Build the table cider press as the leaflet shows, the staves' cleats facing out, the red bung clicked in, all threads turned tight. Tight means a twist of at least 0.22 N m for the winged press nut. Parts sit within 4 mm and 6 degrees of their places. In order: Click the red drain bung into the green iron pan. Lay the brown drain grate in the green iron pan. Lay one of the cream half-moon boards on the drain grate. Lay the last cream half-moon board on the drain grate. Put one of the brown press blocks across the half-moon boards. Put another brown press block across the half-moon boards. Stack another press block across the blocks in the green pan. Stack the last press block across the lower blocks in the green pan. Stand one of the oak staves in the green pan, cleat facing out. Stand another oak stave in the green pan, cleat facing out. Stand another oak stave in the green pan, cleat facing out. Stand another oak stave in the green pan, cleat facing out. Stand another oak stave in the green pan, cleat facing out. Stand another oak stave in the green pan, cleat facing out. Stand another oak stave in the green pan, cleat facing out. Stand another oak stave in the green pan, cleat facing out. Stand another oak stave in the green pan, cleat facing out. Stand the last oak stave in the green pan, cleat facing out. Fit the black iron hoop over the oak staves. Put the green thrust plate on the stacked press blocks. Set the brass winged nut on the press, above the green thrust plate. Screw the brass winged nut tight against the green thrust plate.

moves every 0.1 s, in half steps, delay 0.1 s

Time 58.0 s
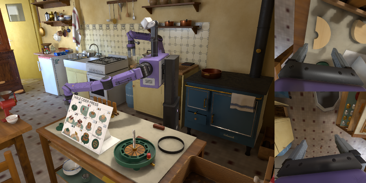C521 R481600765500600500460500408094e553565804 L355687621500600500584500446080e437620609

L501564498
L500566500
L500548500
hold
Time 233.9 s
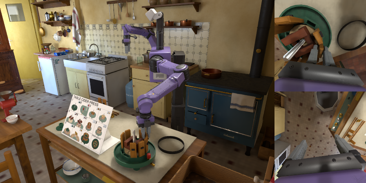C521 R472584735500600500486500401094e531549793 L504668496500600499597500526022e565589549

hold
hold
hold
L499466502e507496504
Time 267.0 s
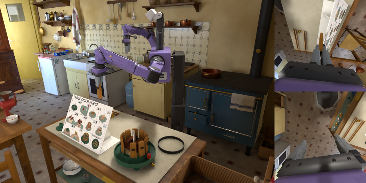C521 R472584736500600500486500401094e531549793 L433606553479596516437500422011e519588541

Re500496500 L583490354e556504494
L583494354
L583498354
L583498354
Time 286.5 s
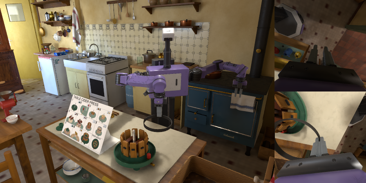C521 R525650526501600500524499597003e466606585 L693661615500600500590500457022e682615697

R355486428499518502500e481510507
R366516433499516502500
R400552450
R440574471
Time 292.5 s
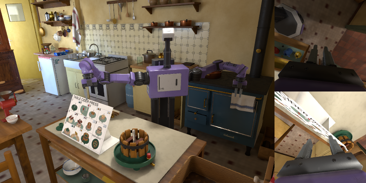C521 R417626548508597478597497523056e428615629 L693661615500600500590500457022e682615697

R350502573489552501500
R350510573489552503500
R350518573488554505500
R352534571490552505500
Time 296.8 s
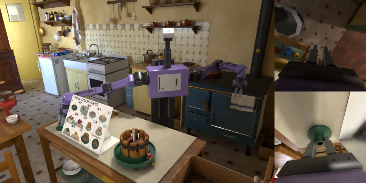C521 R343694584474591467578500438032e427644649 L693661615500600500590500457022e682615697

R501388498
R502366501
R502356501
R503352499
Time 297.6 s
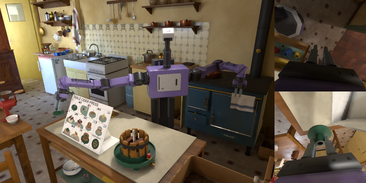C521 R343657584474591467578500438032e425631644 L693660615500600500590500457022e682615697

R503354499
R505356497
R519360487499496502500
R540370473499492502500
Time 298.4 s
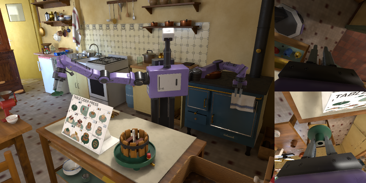C521 R352621578476590465583501444032e427615633 L693661615500600500590500457022e682615697

R651498405501462498500
R654498403501462498500
R656498404501462498500
R654500403501462498500
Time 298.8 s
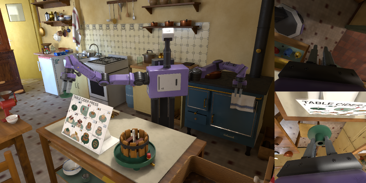C521 R377620561483591461593501463032e426622636 L693660615500600500590500457022e682615697

R653500405499462497500
R651500405499462497500
R653498405498462499500
R654498403500462500500
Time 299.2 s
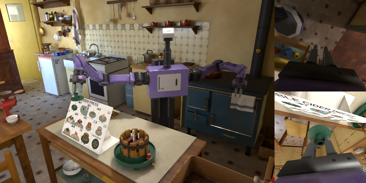C521 R400621546492591458598500482032e426619633 L693660615500600500590500457022e682615697

R654498403500462500500
R653500405500462500500
R653498405498462499500
R653498407498464499500
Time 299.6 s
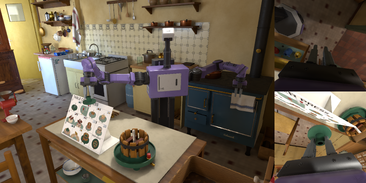C521 R424621531500591458600501502032e429613625 L693661615500600500590500457022e682615697

R653498405498464499500
R651504407500464500500
R651514407500462500500
R648526408498464499500
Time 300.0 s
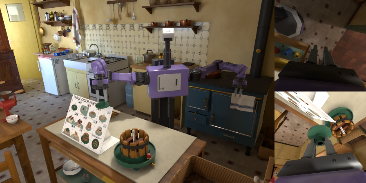C521 R447622516509591459598500521032e437606613 L693661615500600500590500457022e682615697

R645542411498464499500
R643556412498466499500e565500418
R638564415498466499500
R632570418498468499500
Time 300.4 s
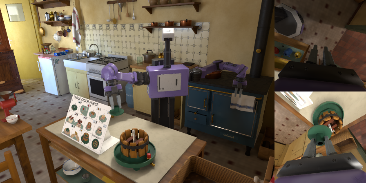C521 R467627504516591461593500538032e444604604 L693661615500600500590500457022e682615697

R612578430498472499500
R588580448498480499500
R553560470498488499500
R525534487
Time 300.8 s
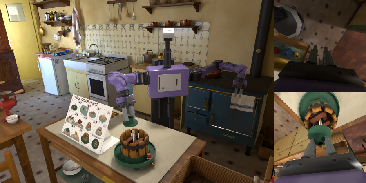C521 R487641491522591464585500553032e456607591 L693661615500600500590500457022e682615697

hold
hold
hold
hold
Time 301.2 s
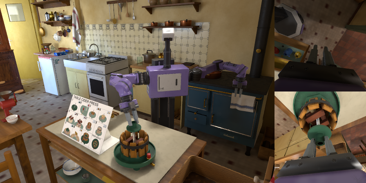C521 R488644490523591464584500554032e456608591 L693661615500600500590500457022e682615697

hold
R497514501
R497534501502500501500
R497558501e492526498
R498572499
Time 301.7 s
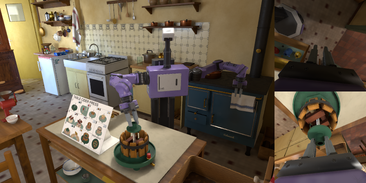C521 R488647490523591465584500554032e456609590 L693661615500600500590500457022e682615697

R500576500
R499574502
R499560502
R499544502
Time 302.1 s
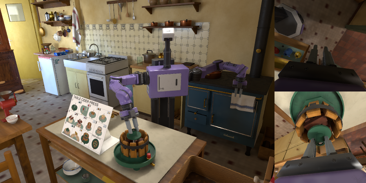C521 R488659490522591465584500554032e454614591 L693660615500600500590500457022e682615697

R499524502
hold
hold
R499500502
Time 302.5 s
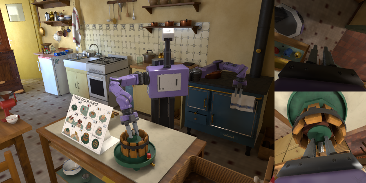C521 R488664490522591465584500554032e454615591 L693661615500600500590500457022e682615697

R500500500
hold
R500502500500500500512
hold
hold
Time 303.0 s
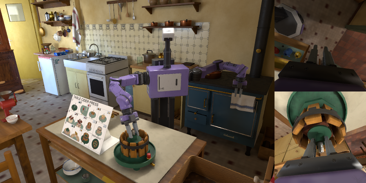C521 R488664490523591465584500554043e454615591 L693661615500600500590500457022e682615697

hold
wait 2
R500466500
R501432504
R500402519505500504500e505464504
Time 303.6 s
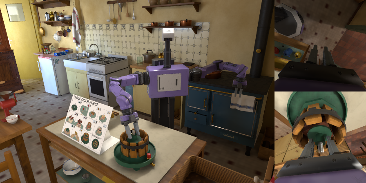C521 R488662490523591465584500554044e454614591 L693661615500600500590500457022e682615697

R501394544512500508500e501458511
R501404584523500513500e489454522
R502420622533500521500e479450533
R500434649540500525500e475448540
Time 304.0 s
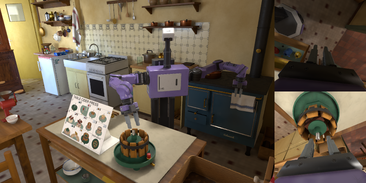C521 R488647498519594471584500554044e453607594 L693661615500600500590500457022e682615697

R501442659544500528500e479448540
R498450646540500527500e487450534
R498458621535500523500e493458529
R498472581524500516500e498470518
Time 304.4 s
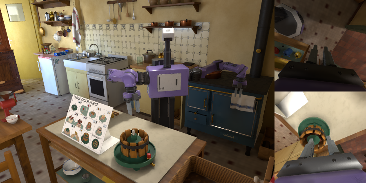C521 R489638519507599489584500554044e450601599 L693661615500600500590500457022e682615697

Re501484509
hold
hold
hold
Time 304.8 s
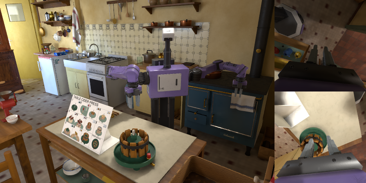C521 R488635529500600499584501554044e449597601 L693661615500600500590500457022e682615697

hold
B500500498
B500500493
B500500485
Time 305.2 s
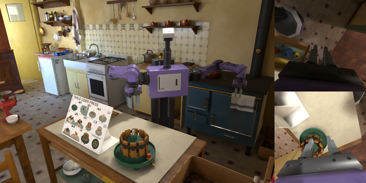C521 R488635529500600500585500553044e449597602 L693661614500600500590500457022e682615697

B500500475
R497500501 B500500466
L498498499 B500500458
R497500501 B500500451
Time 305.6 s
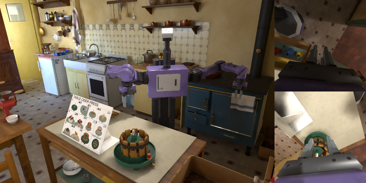C521 R477635535500600500588500547044e445597608 L688661604500600500587500450022e683615689

R497500501 L499500497 B500500445
R497500501 B500500438
R497500501 B500500432
R497500501 L498500499 B500500427
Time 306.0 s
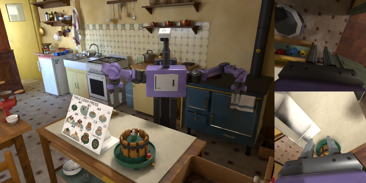C521 R456635550500600500595500532044e437597626 L676661583500600500577500437022e684615670

B500500423
B500500419
R499500502 B500500415
L498498499 B500500413
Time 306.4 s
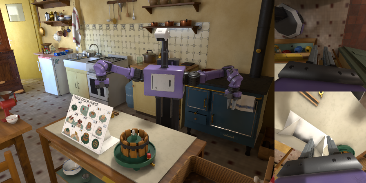C521 R428635579500600500600500507044e429597662 L649661556500600500559500419022e679615634

B500500412
B500500412
B500500412
B500500414
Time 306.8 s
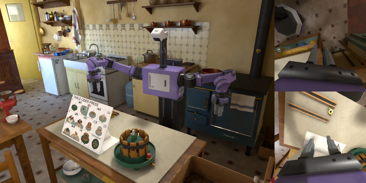C521 R411635610500600500599500485044e429597686 L621660539500600500540500408022e670615612

B500500416
B500500419
B500500422
L502500501 B500500428
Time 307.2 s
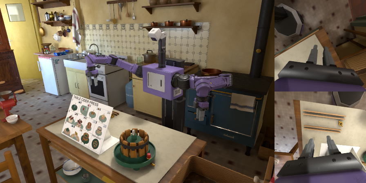C521 R401635646500600500592500462044e436597716 L588660527500600500517500401022e652615586

B500500433
B500500439
R501498498 B500500445
L502500501 B500500453
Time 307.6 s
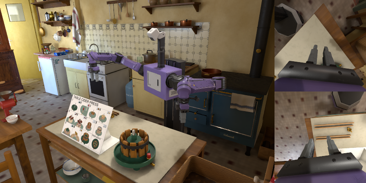C521 R399635676500600500584500445044e447597739 L561660524500600500498500400022e633615569

B500500461
R501500498 B500500469
L503500499 B500500477
R501500498 B500500486
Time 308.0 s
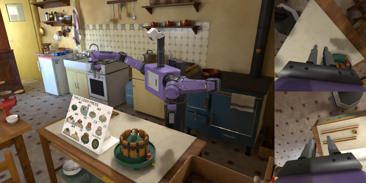C521 R400635694500600500577500436044e457597753 L544660525500600500487500401022e619615560

R499500496 L504500499 B500500494
hold
hold
L500500500
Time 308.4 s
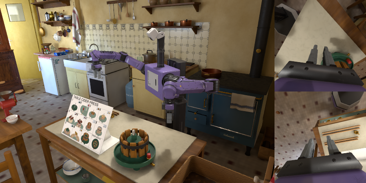C521 R400635695500600500576500435044e458597754 L543661524500600500486500401022e618615560

hold
hold
L476506524500510500500
L450512547500522500534
L419520577500534500500
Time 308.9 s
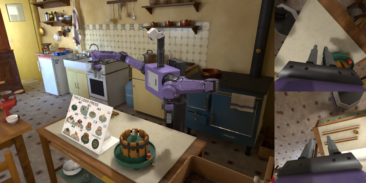C521 R400635695500600500576500435044e458597753 L541661526500600500484500401022e618615560

L399526594500542500500
L388530605500546500500
L384530610500548500500
L384530610500548500500
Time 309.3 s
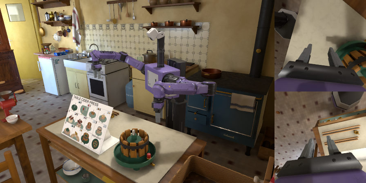C521 R400635695500600500576500435044e458597753 L526665540500600500462500407056e611617552

L383528612502550501500
L381530612501550503500
L381530612501550503500
L381530612501550503500
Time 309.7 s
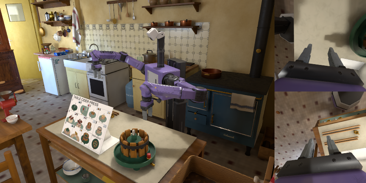C521 R400635695499600500576500435044e458597753 L508670558501600500439500421056e592623541

L381528612500550500500e329556476
L381530614500550500500
L381530614499548502500
L381530614501548503500
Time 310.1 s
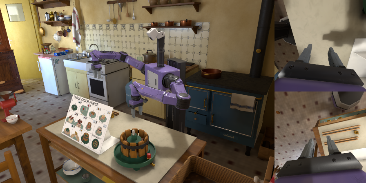C521 R400635695499600500576500435044e458597754 L487675577501600500418501443056e558633536

L381530612501548503500e340544544
L381530612501550503500e345546561
L381530612499550502500e354542572
L381530612499550502500e362538585
